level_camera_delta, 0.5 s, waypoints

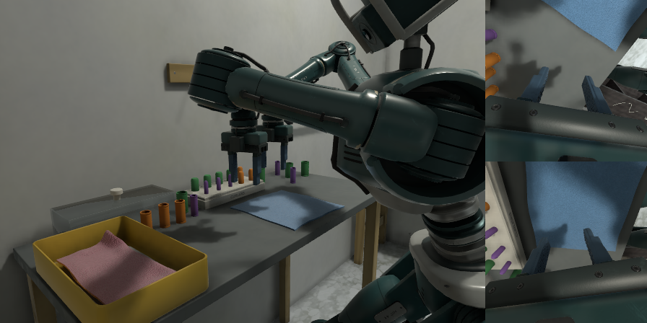R 90 210 980, 0 100 -1, 86 -1 -51, 55. L 2 210 816, 1 100 0, 86 -1 -52, 55. Base. Camera 345, 0 20 98, 100 2 0

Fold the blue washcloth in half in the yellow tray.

R500500500500500500500 L500500500500500500500 B500500374
